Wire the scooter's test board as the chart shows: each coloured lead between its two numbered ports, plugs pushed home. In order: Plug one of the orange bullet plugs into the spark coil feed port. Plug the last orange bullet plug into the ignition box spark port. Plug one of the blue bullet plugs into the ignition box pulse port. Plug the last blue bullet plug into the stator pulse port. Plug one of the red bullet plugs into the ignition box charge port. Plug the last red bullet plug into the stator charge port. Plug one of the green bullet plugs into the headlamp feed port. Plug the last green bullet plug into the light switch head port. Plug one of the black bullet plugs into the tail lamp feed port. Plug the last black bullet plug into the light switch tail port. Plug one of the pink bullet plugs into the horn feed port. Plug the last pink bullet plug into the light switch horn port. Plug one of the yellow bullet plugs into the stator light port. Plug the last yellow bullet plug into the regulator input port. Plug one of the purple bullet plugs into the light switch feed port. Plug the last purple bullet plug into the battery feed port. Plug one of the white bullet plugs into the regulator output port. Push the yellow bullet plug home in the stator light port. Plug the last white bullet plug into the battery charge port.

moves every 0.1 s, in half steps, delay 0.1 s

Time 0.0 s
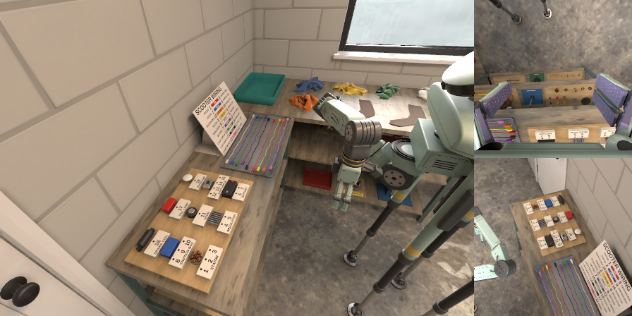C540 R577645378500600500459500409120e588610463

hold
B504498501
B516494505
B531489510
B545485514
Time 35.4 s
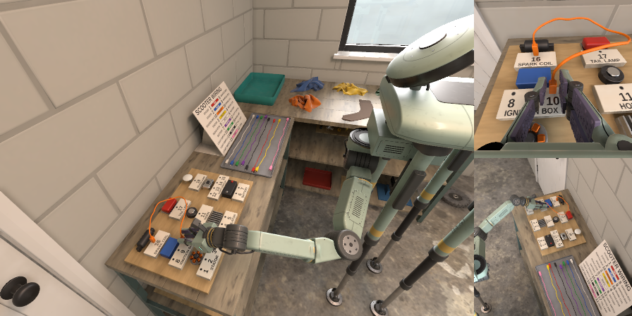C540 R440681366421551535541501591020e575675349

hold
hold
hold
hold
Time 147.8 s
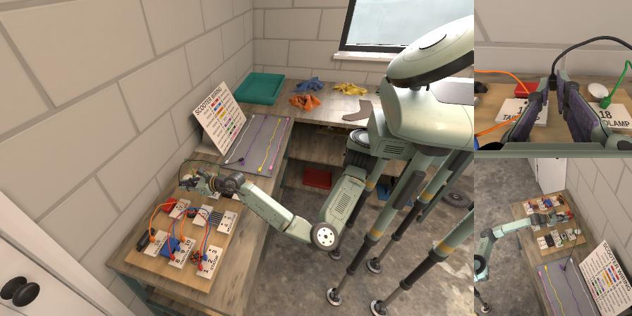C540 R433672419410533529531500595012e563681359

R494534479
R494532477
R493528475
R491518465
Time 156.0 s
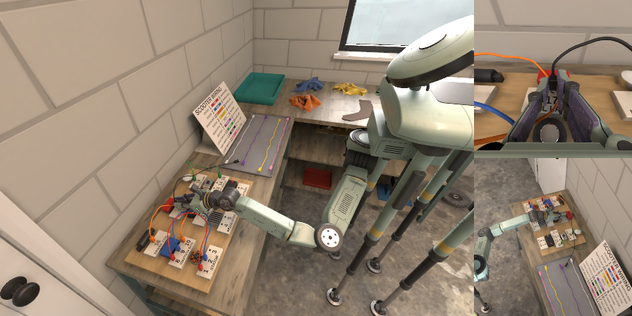C540 R429681406411537528531500595012e565678356

R498500507498500494500
R499496513496500489500
R498492522494500483500
R498490524493500481500
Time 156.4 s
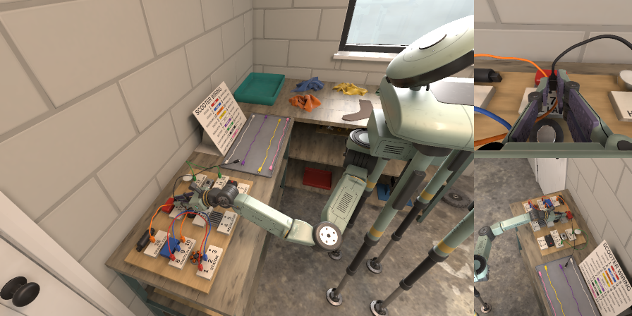C540 R428680408414543527531501595012e562674357

R498484529494500479500
R498480524494500479500
R499474522492500479500
R500470517493500481500
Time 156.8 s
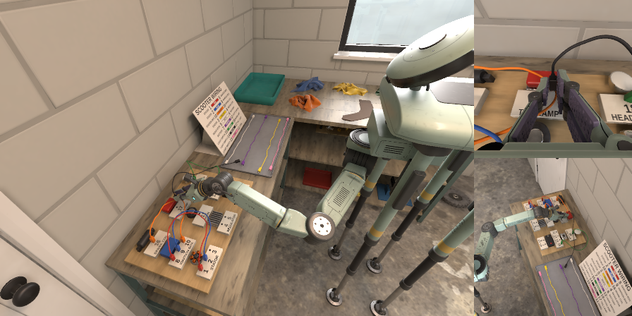C540 R428677413421555526531500595012e557666359

R500464511494500485500
R499462503495500487500
R500462494498500490500
R500464483499500492500
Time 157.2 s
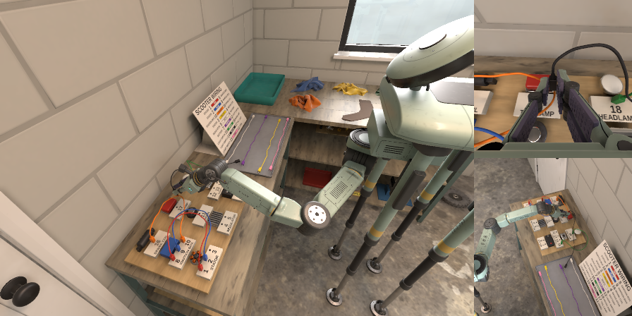C540 R428670414427564523531501595012e551656362

R498476465
R495492446
R495504436
R495508440
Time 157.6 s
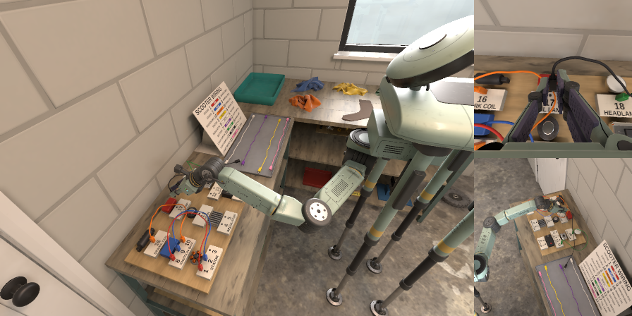C540 R427666405429566523531500595012e552653361

R497522458
R499538479
R500550494
R499550498
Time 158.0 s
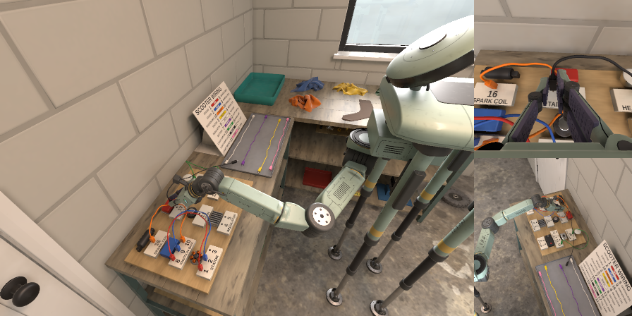C540 R427673399429566523531500595012e554657360

R500542500
R500530500
R500514500
hold
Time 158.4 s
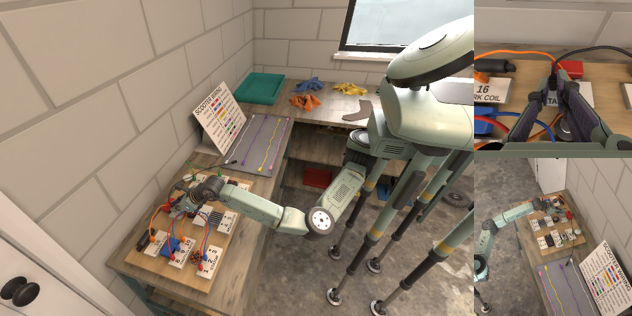C540 R427679399429566523531500595012e555660359

hold
hold
R499500509
R497500516501500502500
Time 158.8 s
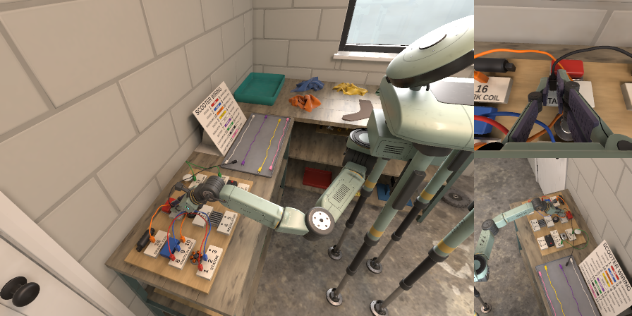C540 R427679399429566523531500595012e554660360

R496500525500500506500
R496502525501500508500
R498502524503500507500
R501502519503500509500
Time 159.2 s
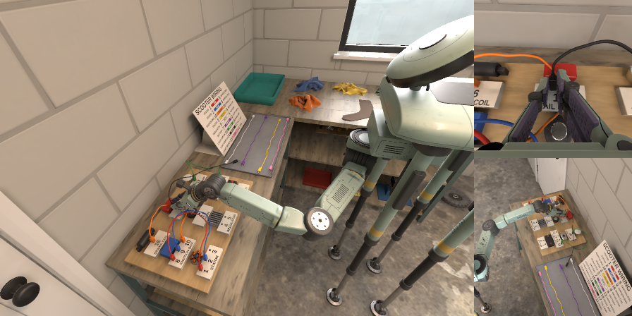C540 R426679404426563524531501595012e554662360

R503502514505500513500
R505504507507500519500
R507506502509500524500
R510506498509500529500
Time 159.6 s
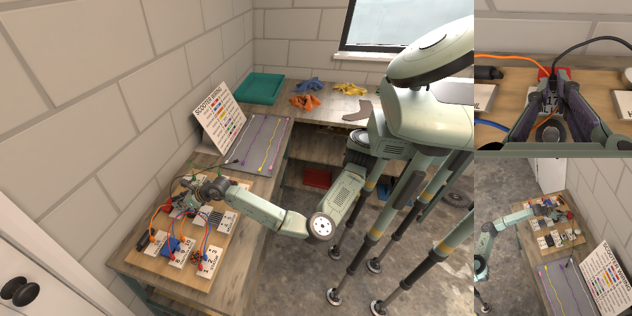C540 R427680406418552526530500595012e559669358

R510504498508502527500
R507502497508502522500
R504500499505500513500
hold
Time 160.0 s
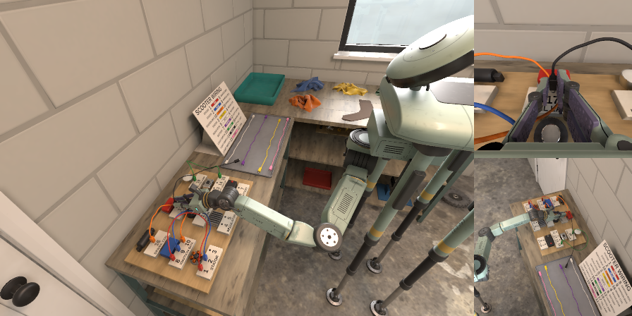C540 R429681406412537529531500595012e565679357

R500500500
hold
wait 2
R500510500
R500520500e506504498
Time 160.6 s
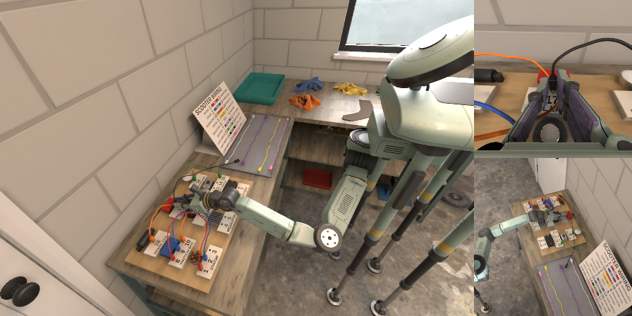C540 R429681406412537528531500595012e565679357

R499526498501500502500
R497530499
R498530501
R498524501
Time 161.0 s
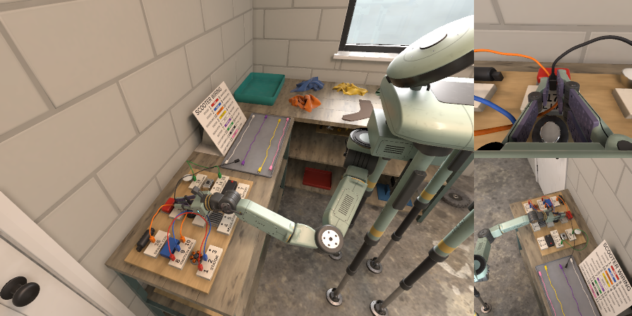C540 R429683406410534529531500595012e566681357

R498514501
R498506501
R498504501
R498504501
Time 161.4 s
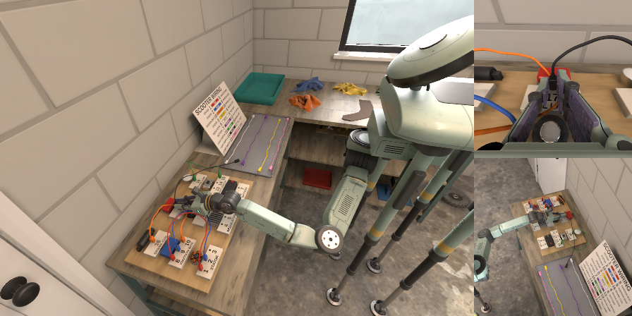C540 R429683406411535529531500595012e566681357

hold
hold
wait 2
R500504500
R500502500499500498510
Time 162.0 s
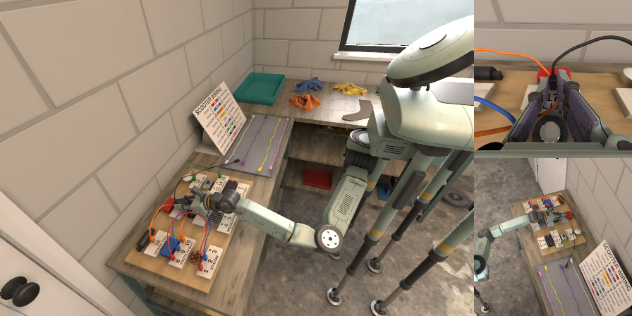C540 R429683406411536529531500595012e566680357

R500502500499500498508
R500502500
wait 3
R496500501
R493496503
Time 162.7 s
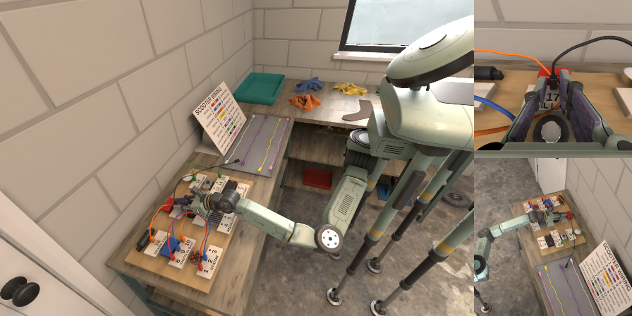C540 R429683405411536528531500595020e566680357

R489490504
R493490503
hold
hold
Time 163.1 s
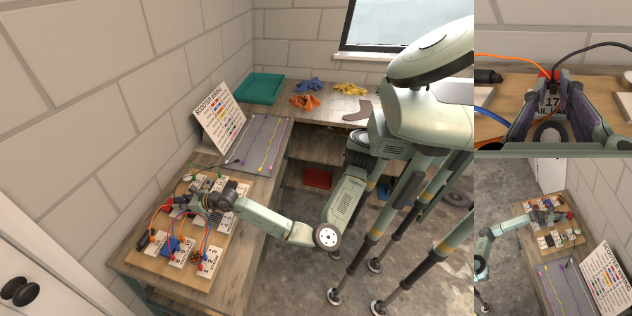C540 R427681406411537529531500595020e564678357

R500500500498500501487
hold
R500500500500500500500
hold
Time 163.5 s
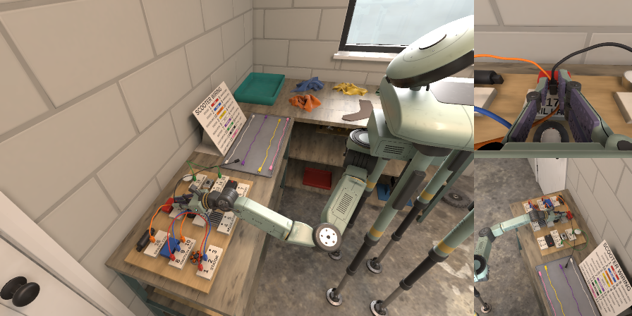C540 R427681406411537528531501595013e564678357

hold
hold
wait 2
R500508500
R500514500499500498500
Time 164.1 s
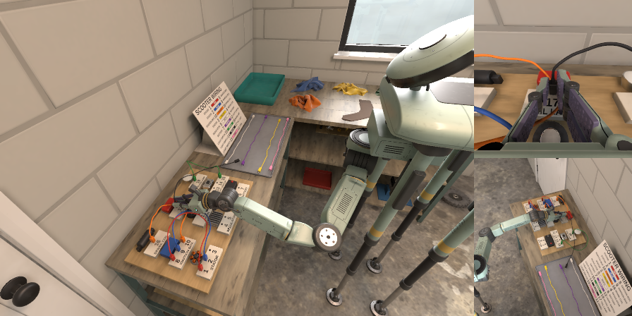C540 R427681406411537529531501595012e564679357

R498522501498500494500
R497528499
R497530499
R497526499
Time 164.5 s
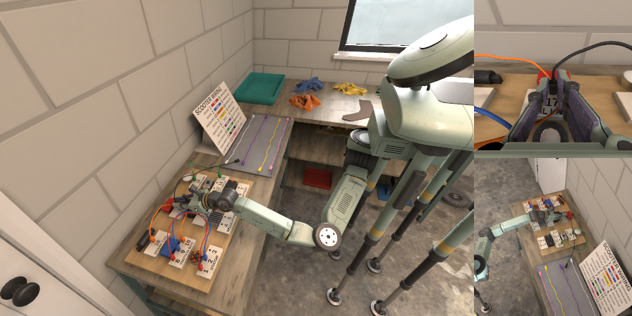C540 R427681406411536529531501595012e564679357

R499508498
R500498500
R500496500
hold
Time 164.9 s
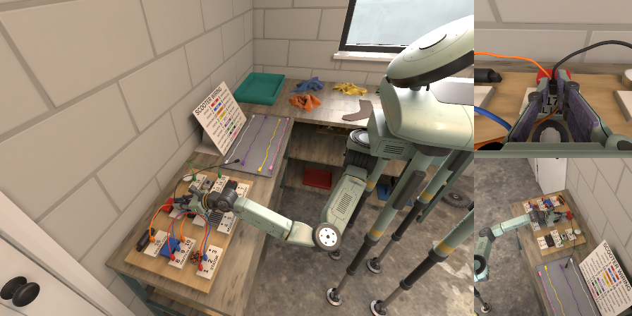C540 R427682406412538528531501595012e563678357

hold
R499500498500500500510
R499502498500500500508
R500504500
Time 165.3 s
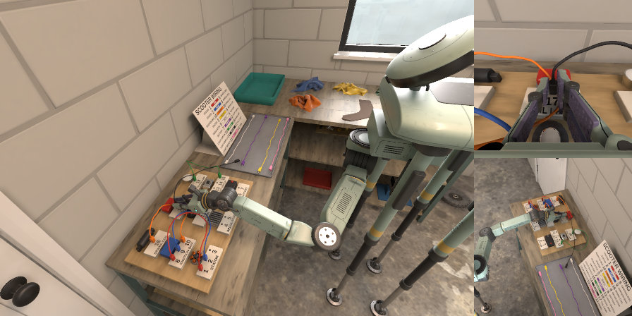C540 R427682406412539528531501595017e563678357

hold
hold
hold
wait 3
R514496497
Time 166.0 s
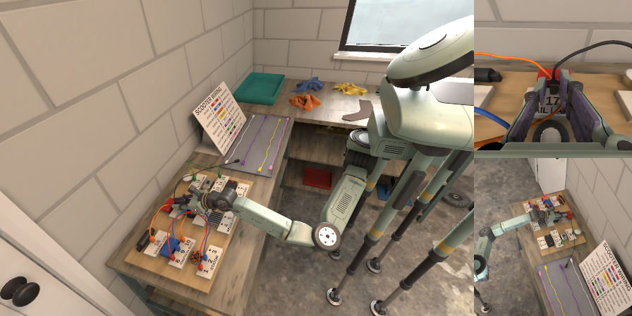C540 R427682406412539528531501595020e563678358

R529488491
R548468486
R560450484499500498500
R561428492500498494500e530460465
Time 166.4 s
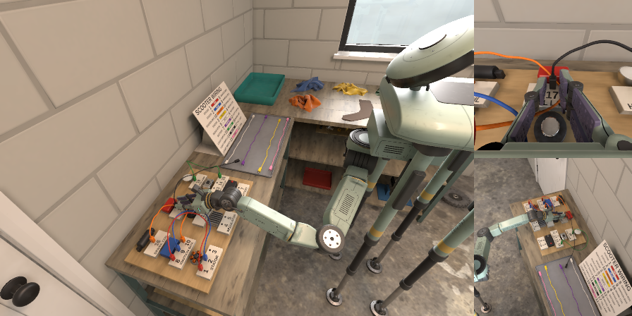C540 R434678405412539528531501595020e569678353

R550412503500496489500
R536400517501492480500
R524400525502488471500
R521404539504486464500
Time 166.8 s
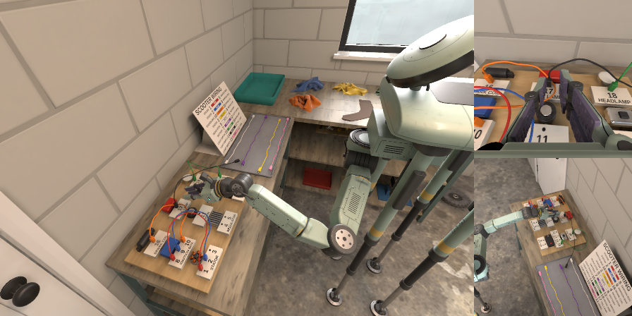C540 R443661406415547525527497596020e567662350

R524414549503486463500
R534426562502486461500
R539444571502484461500
R546460583502484461500
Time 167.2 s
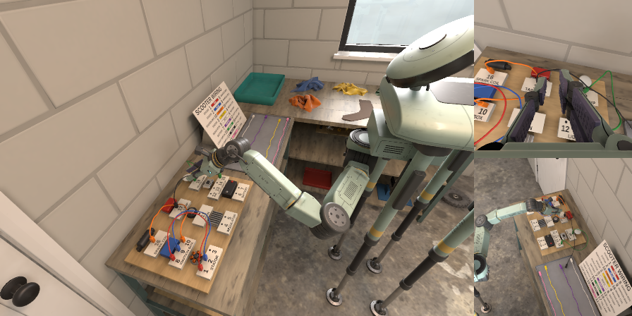C540 R449644416428568518515489598020e556640357

R548476589503484463500
R551488590503484463500
R551496592503486463500
R553500596502486461500
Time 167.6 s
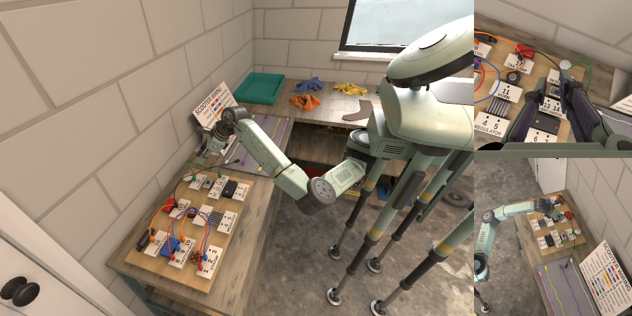C540 R459640434447584513500485599020e547628370

R550502594502484461500
R550506594503484463500
R551512592503484463500
R551522590503486463500
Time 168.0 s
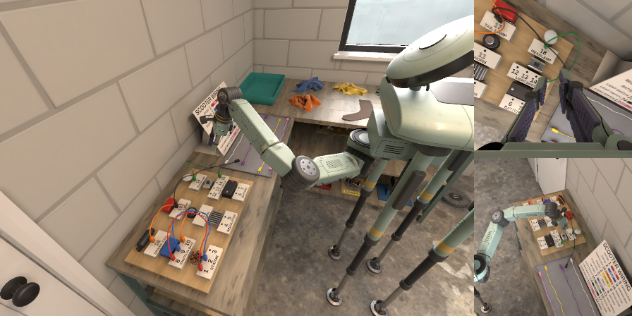C540 R468640451467594510487485598020e541622383

R549532586503486463500e476486569
R544550578503484463500e479498559
R538564569505484462500e475516554
R532578558505486462500e479524542
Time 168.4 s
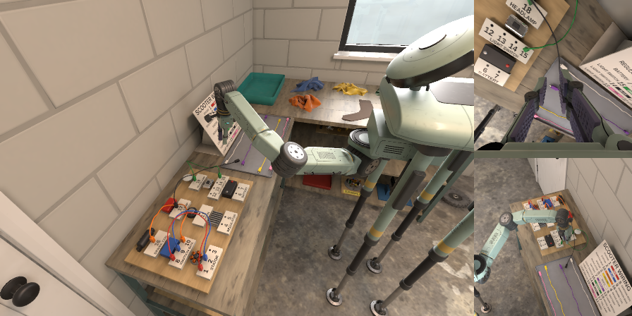C540 R478647469492599510472488595020e535620397

R528586547503486463500e483528534
R525590540504486464500e480546531
R519588534503486467500
R514580527503488473500
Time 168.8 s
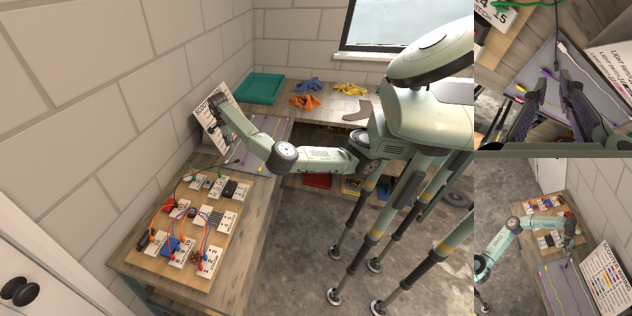C540 R485666480520597514459496591020e530630407

R513564523502492482500
R507542514
R505528509501500497500
R501512504
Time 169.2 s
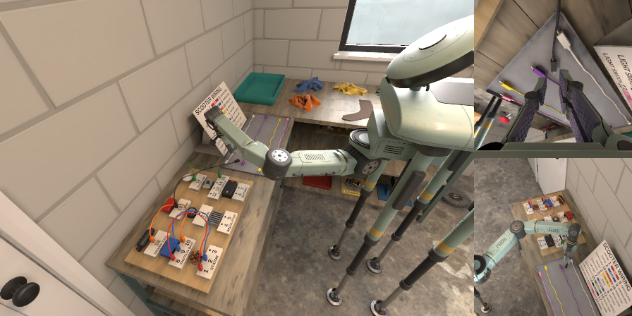C540 R487678484530594516454500589020e528637409

hold
hold
hold
R500512500500498500500
R502526499
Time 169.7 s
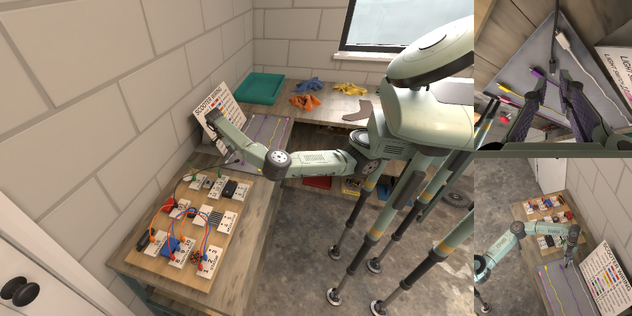C540 R487679485530594516455500589020e528637408

R501542497500498500500
R499546498498498501500
R500542500498498501500
R500532500
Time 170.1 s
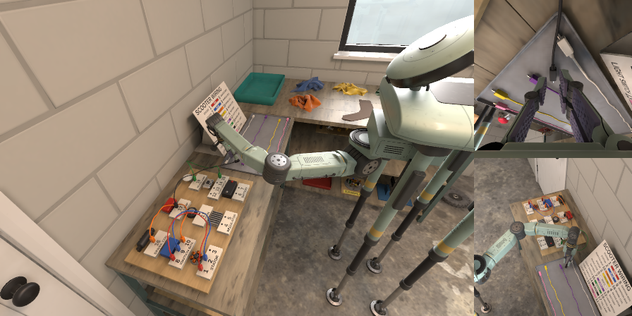C540 R487687484530594516453500588020e528641407

R499520498
R499512498
R500506500
hold
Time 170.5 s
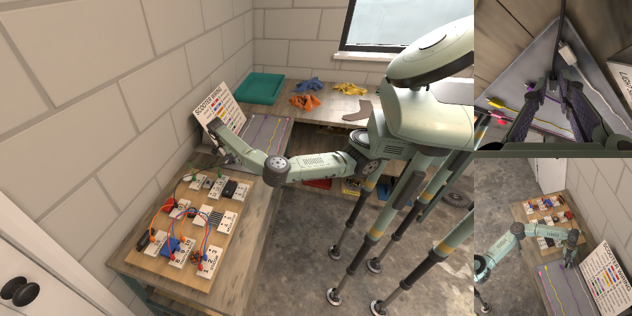C540 R487691484530594516453500588020e528643407

R500500500500500500487
hold
hold
hold
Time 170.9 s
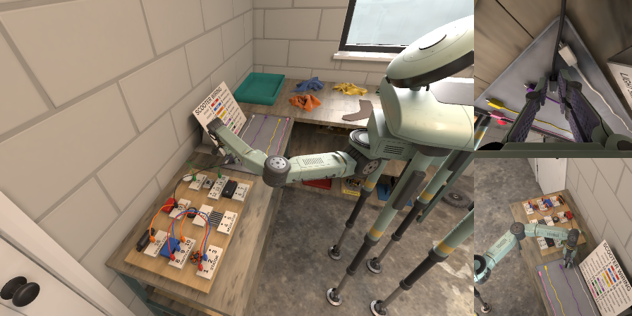C540 R487691484530594516453500588014e528643407

hold
hold
hold
hold
R497488497501500502500
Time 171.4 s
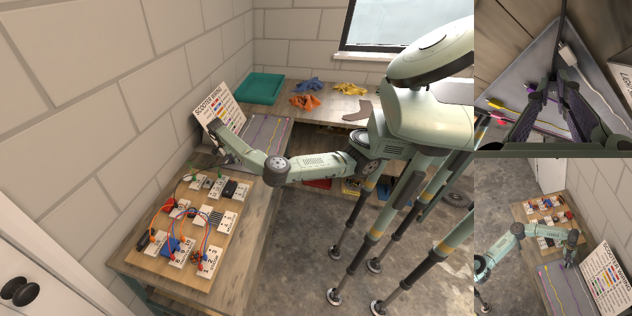C540 R487691484530594516453500588012e528643407

R495470493502502506500
R493448488503508514500
R491430482503512520500
R492420479503516526500
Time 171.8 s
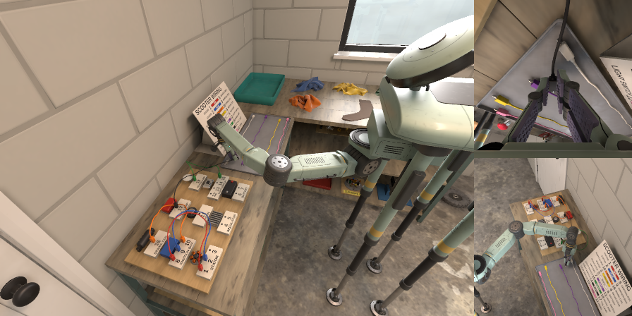C540 R486684483524596516456496590012e528640405

R494420477503520531500
R495420476504522535500
R497424474506520534500
R496426472506520532500
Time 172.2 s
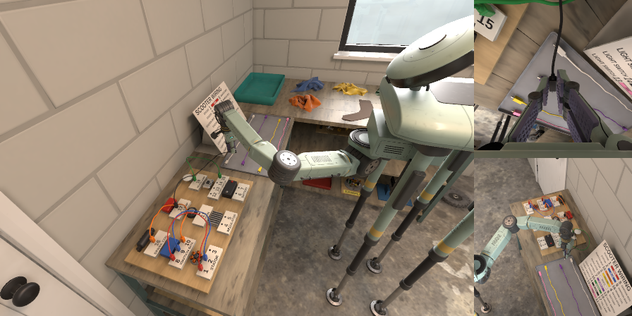C540 R485665477501598518473483595012e534628394

R496426472504520533500e526474454
R495424470504522535500
R496428467504520535500
R494434460506520532500
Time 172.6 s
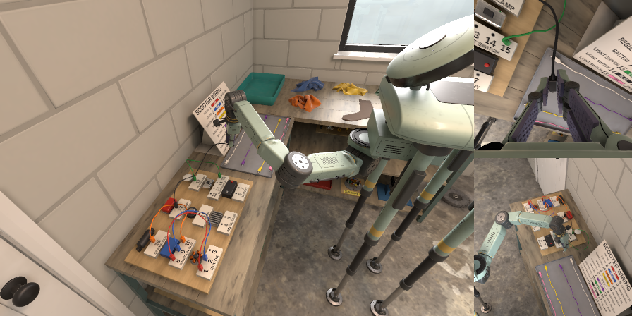C540 R484650471480595522493476597012e540622384

R492438456506520532500
R489444447504522535500
R488452440504522535500
R486464433506520534500
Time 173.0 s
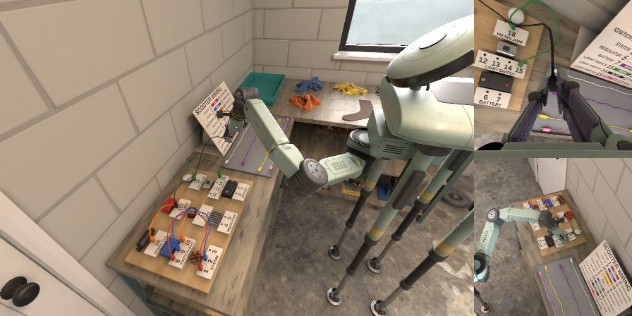C540 R482638460462587529513474596012e548622372

R484476429506520534500
R485490425504520535500
R485504426504520535500
R484520427506520534500
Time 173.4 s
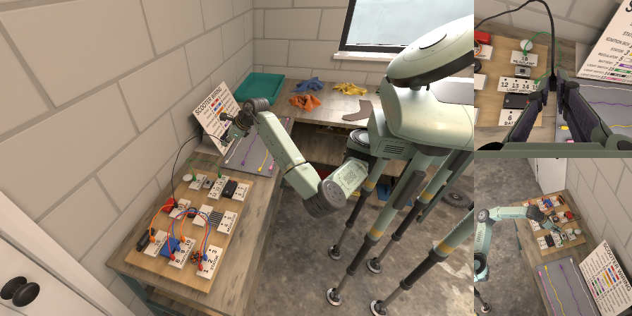C540 R480635447448577538531476592012e555629360

R485536431506522534500
R490552444504522535500
R492566456504522535500
R495576470504520535500
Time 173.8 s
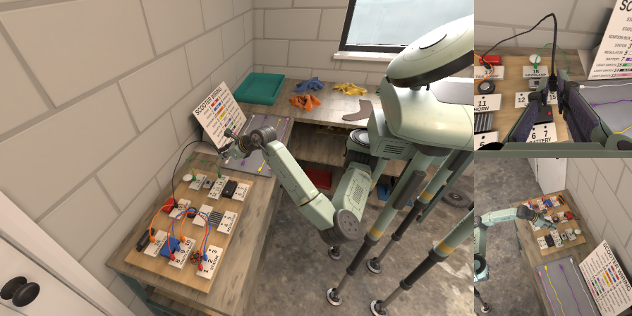C540 R477645433437559550552484584012e570656347

R497580482506520534500
R499584492506520532500
R497586499505520530500
R491582510503514525500
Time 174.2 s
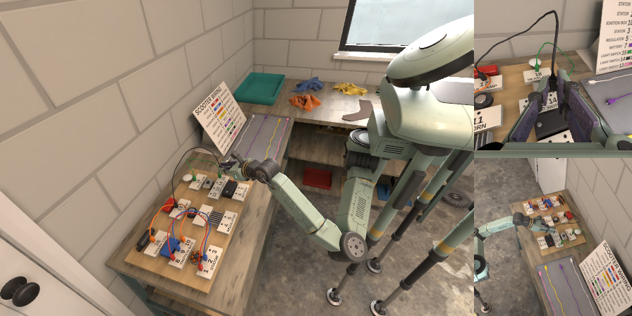C540 R476662431433541562566495575012e582682348

R482578520503510518500
R474562527502506510500
R470546528
R475524524
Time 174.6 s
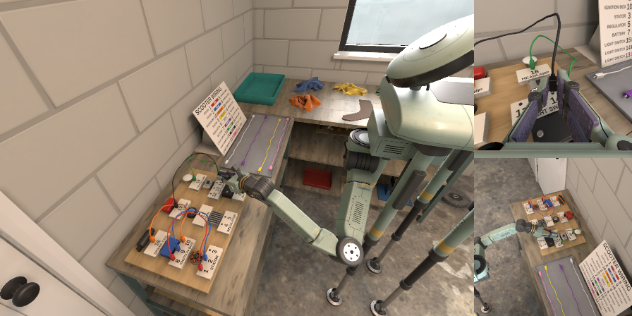C540 R472675436433534566570499571012e583694354

R483512517
R493504509
hold
hold
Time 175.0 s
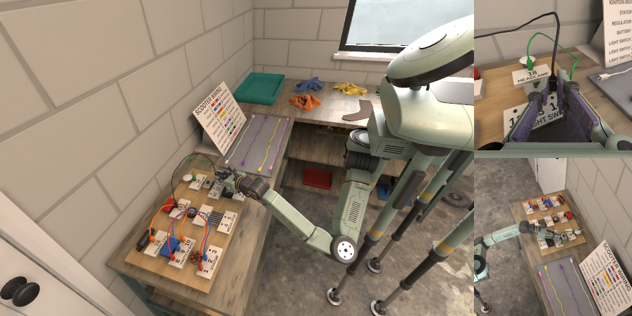C540 R469677438433534566570499572012e580694355

hold
hold
R499508498498500501500
R501516497
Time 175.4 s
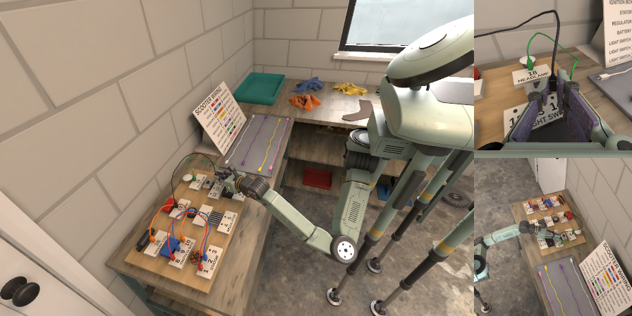C540 R469677438433534566570500572012e581694355

R501522497499500503500
R500520500
R500524500
R500526500
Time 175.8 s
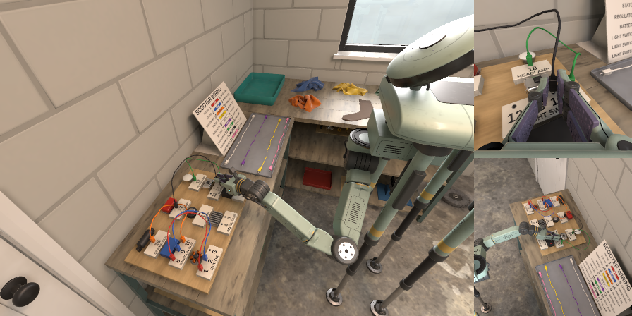C540 R469681438432533565570501572012e583697356

R500528500
R498530501
R496528501
R496518501
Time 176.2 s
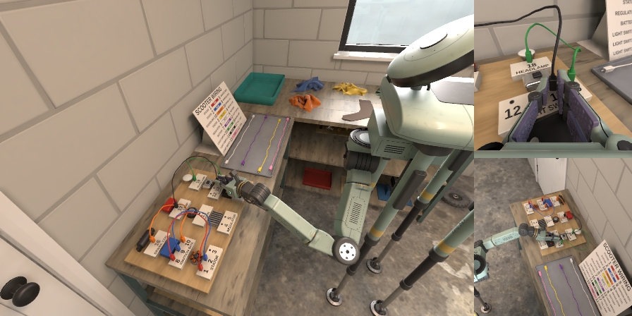C540 R470683438432532566570501572012e584699357

R496508501
R496498501
R498496501
hold
